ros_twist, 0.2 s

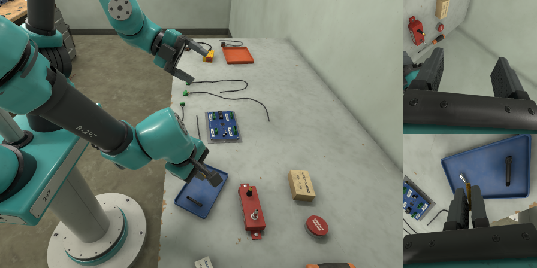R 591 -108 90, 35 20 -91, -44 -82 -35, 9. L 560 95 285, 89 -21 -40, 44 21 87, 70. Camera 623 -451 565, -6 71 -70, 100 10 2

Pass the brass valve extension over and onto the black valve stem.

right_twist: {linear: {x: -0.004, y: 0.001, z: 0.051}, angular: {x: 0.62, y: 0.09, z: 0.39}}
right_gripper: {position: 0.000}
left_twist: {linear: {x: 0.020, y: -0.070, z: -0.054}, angular: {x: 0.36, y: -0.40, z: -0.67}}
left_gripper: {position: 0.066}
